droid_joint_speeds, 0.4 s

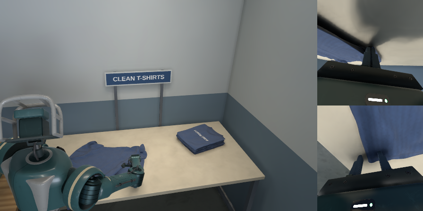R joints 63 13 -89 45 -107 67 -77, 564 -135 814, 2 0 -100, 93 38 2, 43. L joints 25 61 -51 69 104 -26 -48, 515 442 825, 59 -27 -76, 42 91 0, 2. Torso joints 503. Base. Camera -481 -777 2045, 80 38 -46, 44 -90 3

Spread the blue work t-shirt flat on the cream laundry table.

[0.00, -0.01, 0.00, -0.03, 0.01, 0.01, -0.02, 0.68, 0.00, 0.00, 0.00, 0.00, 0.00, 0.00, 0.00, 1.00, 0.000, 0.000, 0.000, 0.000]
